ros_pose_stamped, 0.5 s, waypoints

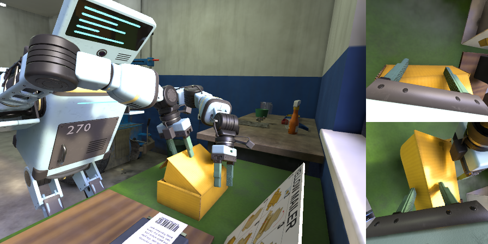R 511 91 144, 25 24 -94, 97 -1 26, 58. L 655 131 63, 19 -35 -92, -8 -94 34, 90. Base. Camera 863 -469 375, -53 83 -18, 84 54 5
right_pose: {position: {x: 0.5109, y: 0.0908, z: 0.1437}, orientation: {x: 0.688, y: 0.704, z: 0.177, w: 0.005}}
right_gripper: {position: 0.0582}
left_pose: {position: {x: 0.6551, y: 0.1307, z: 0.0632}, orientation: {x: 0.979, y: -0.024, z: 0.100, w: 0.174}}
left_gripper: {position: 0.0902}
base: {forward: 0.0000, left: 0.0000, turn_left: 0.000}

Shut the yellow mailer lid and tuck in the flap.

right_pose: {position: {x: 0.5271, y: 0.0902, z: 0.1294}, orientation: {x: 0.688, y: 0.704, z: 0.178, w: 0.006}}
right_gripper: {position: 0.0578}
left_pose: {position: {x: 0.6549, y: 0.1305, z: 0.0631}, orientation: {x: 0.979, y: -0.024, z: 0.099, w: 0.174}}
